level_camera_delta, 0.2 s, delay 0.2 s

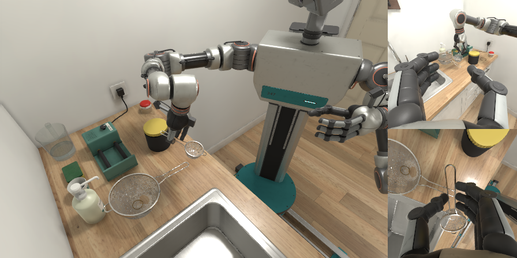R -97 565 560, -22 97 12, 40 -2 91, 12, tips 0 -16 144, 23 14 146, 0 13 146, -23 12 146. L 331 422 464, -100 7 7, 8 13 99, 55, tips 0 39 145, 23 -34 147, 0 -34 147, -23 -34 147. Base. Camera 769, -3 68 73, 100 5 0

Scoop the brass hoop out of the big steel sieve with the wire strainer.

R470481466506472518488t500530484i500482493m500482492r500480491 L498502500500500500491t500496500i500500500m500500500r500500500 B500500500
